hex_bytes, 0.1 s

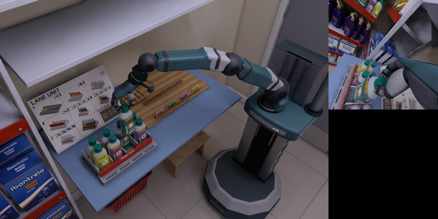R -163 841 809, 1 100 0, -97 1 -24, 24, tips 15 26 124, 21 66 125, 4 66 125. Base. Camera 2022, 1 72 69, 100 -1 0

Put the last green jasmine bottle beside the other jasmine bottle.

80880A8CC800800800E63800800800800800800800800800800800800
